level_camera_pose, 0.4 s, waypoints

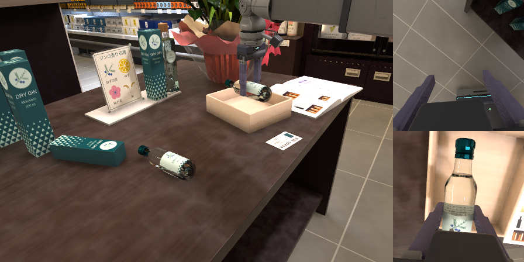R 148 294 802, 0 100 0, 79 0 61, 47. L -201 293 -291, 0 100 0, -10 0 99, 80. Camera 397, -3 47 88, 100 5 0
R537574450500600500579500561047 L450573177500600500490500599080

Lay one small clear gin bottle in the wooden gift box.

R549573463500600500583500556030
